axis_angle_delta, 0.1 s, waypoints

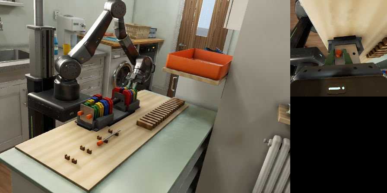R 325 263 82, -1 -58 -81, 100 -1 0, 30. Base. Camera 1011 -914 573, -41 84 -35, 87 48 14

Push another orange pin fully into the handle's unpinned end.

position: 0.0 1.3 3.3; rotation: 0.01 -0.11 0.99 0.6
base: 0.0 0.0 0.0
